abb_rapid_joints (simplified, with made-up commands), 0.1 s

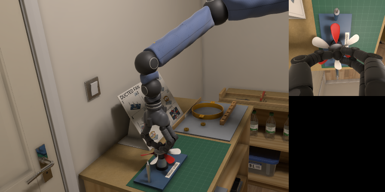R joints 83 24 -106 90 -72 -4 -15, 759 -74 105, -5 0 -100, -98 17 5, 17, tips 0 -21 158, 15 19 160, -15 18 160. Torso joints 942. Base. Camera 360 820 705, 42 -84 -35, -91 -41 -10
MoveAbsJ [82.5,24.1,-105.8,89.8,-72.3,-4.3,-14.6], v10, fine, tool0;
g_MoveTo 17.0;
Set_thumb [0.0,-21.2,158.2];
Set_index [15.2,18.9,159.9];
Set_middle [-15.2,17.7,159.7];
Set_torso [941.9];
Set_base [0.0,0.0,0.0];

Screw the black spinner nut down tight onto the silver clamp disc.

MoveAbsJ [80.3,25.7,-102.0,90.2,-73.7,-6.0,8.9], v200, fine, tool0;
g_MoveTo 2.1;
Set_thumb [0.0,-16.3,155.3];
Set_index [15.2,13.2,157.1];
Set_middle [-15.2,12.8,157.5];
Set_torso [940.1];
Set_base [0.0,-0.1,0.0];
